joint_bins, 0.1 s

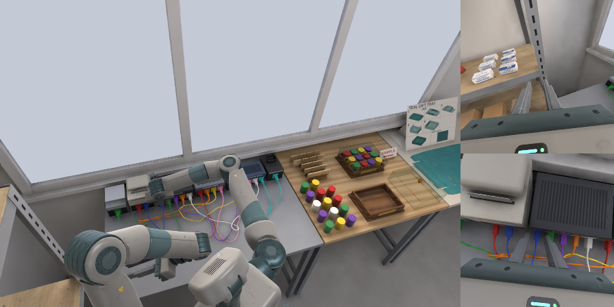R joints 94 35 -103 94 -110 79 -86, 725 -241 60, 31 -18 -93, -51 -86 0, 40. L joints 152 -3 -103 135 -63 105 -20, 381 119 384, 58 68 -44, 74 -67 -5, 30. Torso joints 638. Base. Camera -119 228 1348, 45 -54 -71, -75 -66 3

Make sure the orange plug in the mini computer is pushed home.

133 128 131 135 134 134 132 79 128 128 128 128 128 128 128 59 128 128 128 128
